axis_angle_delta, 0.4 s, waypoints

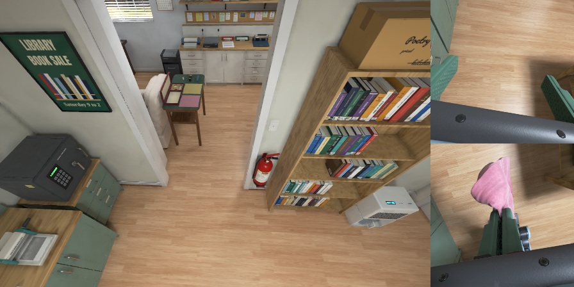R 563 -14 231, 7 -11 -99, 0 -99 11, 3. L 658 204 188, 76 -10 -64, -14 -99 0, 108. Base. Camera 1394 -622 1430, 64 5 -77, 6 -100 -2

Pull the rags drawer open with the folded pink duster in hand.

right position: 0.0 0.0 0.0; rotation: 0.24 -0.13 -0.96 0.1; gripper: 0.0
left position: 0.0 0.0 0.0
base: 1.3 0.0 0.0
